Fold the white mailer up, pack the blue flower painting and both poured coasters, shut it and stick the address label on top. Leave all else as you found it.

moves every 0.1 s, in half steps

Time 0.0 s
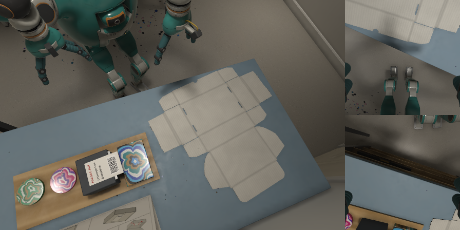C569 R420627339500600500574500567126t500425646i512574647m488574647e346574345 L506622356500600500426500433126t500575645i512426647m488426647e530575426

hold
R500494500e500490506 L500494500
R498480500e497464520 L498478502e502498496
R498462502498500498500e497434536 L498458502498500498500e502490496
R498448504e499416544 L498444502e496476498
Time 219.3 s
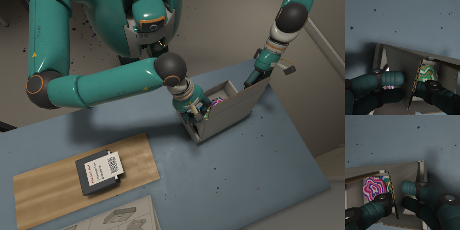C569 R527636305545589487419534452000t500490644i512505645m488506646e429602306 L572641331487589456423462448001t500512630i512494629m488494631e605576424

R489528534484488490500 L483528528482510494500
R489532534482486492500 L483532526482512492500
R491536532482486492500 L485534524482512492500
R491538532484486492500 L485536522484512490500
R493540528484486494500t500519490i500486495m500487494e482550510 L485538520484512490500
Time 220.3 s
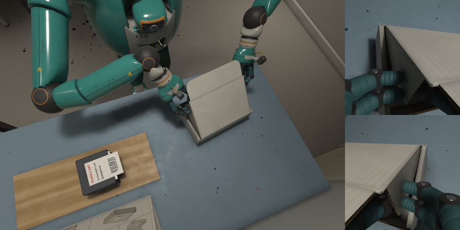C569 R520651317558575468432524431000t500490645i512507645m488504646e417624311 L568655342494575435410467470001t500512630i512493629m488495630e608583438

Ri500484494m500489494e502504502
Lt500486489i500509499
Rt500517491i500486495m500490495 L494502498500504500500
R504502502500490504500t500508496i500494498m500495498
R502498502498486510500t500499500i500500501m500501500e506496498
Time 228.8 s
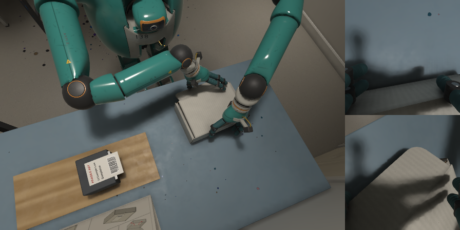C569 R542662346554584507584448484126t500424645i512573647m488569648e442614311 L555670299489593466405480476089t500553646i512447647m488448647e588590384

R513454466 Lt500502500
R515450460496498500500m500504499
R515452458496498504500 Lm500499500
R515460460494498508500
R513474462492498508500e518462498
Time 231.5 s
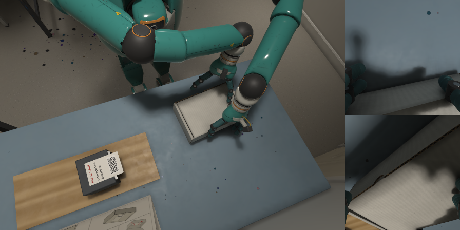C569 R545658337485593466597508478126t500425646i512575646m488574647e483593334 L555670300488593466405480477098t500557646i512442648m488442648e588590384

Lt500518499i500487500m500487500
Ri500488504 Li500489499m500489499
hold
Lt500505498m500496499
hold
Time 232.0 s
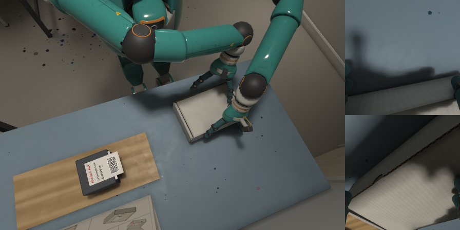C569 R545658337485593466597508478126t500425646i512574647m488574647e483593334 L555670300488593466405480477126t500573646i512426647m488426647e588590385

R492502500502498508500t500505500i500491501m500495500 L500492498t500496499i500506500m500505500
R484476498504496508500i500494500e494480494 L510470490t500489500i500512500m500512500
R470454495506492504500i500495500e475464471 L518444482t500489500
R440452492512484496500t500504499i500497499m500496499e436466438 L509426480t500490499i500510499m500510499
R412468492516476490500i500497500m500496500 L494422484t500493499i500510499m500510499
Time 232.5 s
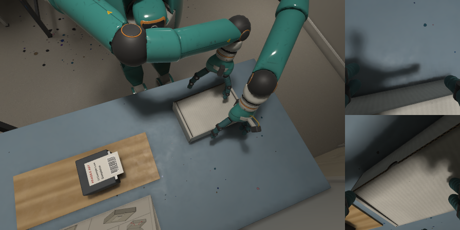C569 R538651337487594469598509485120t500430646i512567647m488568647e476587326 L558660297488594467405480477107t500563646i512438647m488439647e588585384

R392472487518472488500t500504500i500496500m500496500 L471420477498498506500t500494500i500511500m500511500
R376474489522466487500t500504500i500496500m500495500 L437438472496492518500t500494500i500512500m500512500
R368474489524464485500t500504500i500496500 L405454468493488530500t500494500i500513500m500513500
R370476491524466485500i500496500m500495500 L385474463491486536500t500493500i500512500m500512500
R374482493524468485500t500503500i500496500m500495500 L377490465489484538500t500492500i500512500m500512500
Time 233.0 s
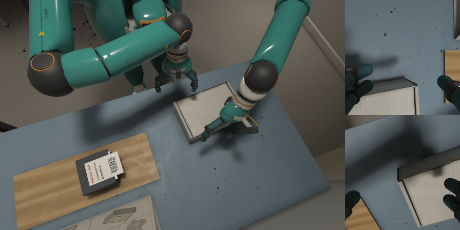C569 R506644334508599487599494516107t500436645i512561647m488561647e436586306 L538644289474588460412461472080t500553646i512456646m488456646e583582380

R378486495522468485500t500503500i500496500m500495500 L373496467489484540500t500491500i500512500m500512500e473522471
R380490497520468487500t500503500i500496500m500495500e324498511 L373496471489486540500t500491500i500512500m500512500e471522471
R382492499520468487500t500503500i500496500m500495500e329490534 L377502477489486538500t500491500i500512500m500512500
R406492500518474488500t500504500i500496500m500495500 L380504485487484536500t500491500i500505500m500505500
R452498501t500504500i500496500m500495500 L386510493489486534500t500488500i500505500m500505500
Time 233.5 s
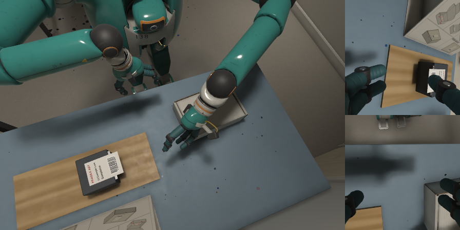C569 R478641333521597507590478538098t500440645i512556647m488554647e390586310 L507643282454572448433434466054t500542646i512471647m488471647e574588372

R490500500t500504500i500496500m500495500 L392510497489486534500t500488500i500503500m500503500
Rt500504500i500496500m500495500 L394514501491486534500t500495500i500501500m500501500
Rt500504500i500496500m500495500 L388516507491488534500t500497499i500505499m500505499
Rt500504500i500496500m500495500 L386516509491488534500t500497500i500501500m500501500
Rt500504500i500496500m500495500 L410510506493488526500t500496500i500502500m500502500
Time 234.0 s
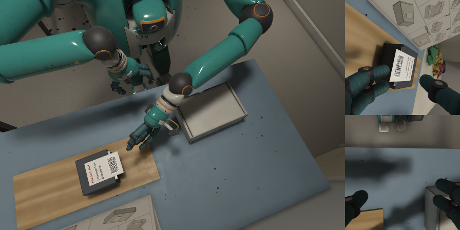C569 R475641334522597510588476541086t500446645i512550647m488547647e389585311 L476646282442551437461414466038t500531645i512475646m488475646e564605367

Rt500504500i500496500m500495500 L458502499496492514500t500493499i500504499m500504499
Rt500504500i500495500m500495500 L492500498t500499500i500500501m500500501
Rt500504500i500495500m500495500 Lt500499500i500499500m500499500
Rt500504500i500495500m500495500
Rt500504500i500495500m500495500
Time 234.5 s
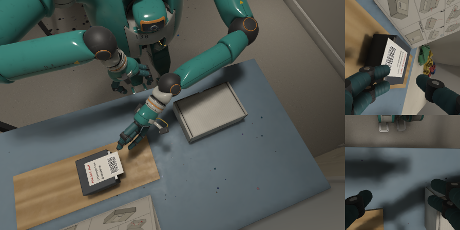C569 R475641334522597510588476540072t500452645i512543647m488540647e389585311 L468646282440544433471410467033t500526645i512476646m488476646e561613368

Rt500504500i500495500m500495500 Li500499500m500499500
Rt500504500i500495500m500495500
Rt500505500i500495500m500495500
Rt500505500i500495500m500495500
Rt500505500i500495500m500495500
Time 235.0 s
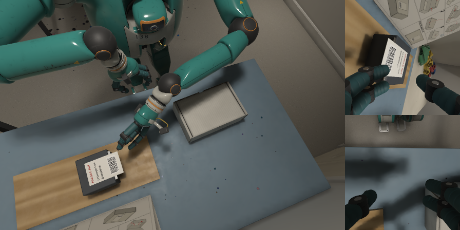C569 R475641334522597510588476540061t500458645i512537647m488534647e389585311 L468646282440544433471410467034t500526645i512475646m488475646e561613368

Rt500505500i500495500m500495500
Rt500505500i500495500m500495500
Rt500505500i500495500m500495500
Rt500505500i500495500m500495500
Rt500505500i500494500m500495500
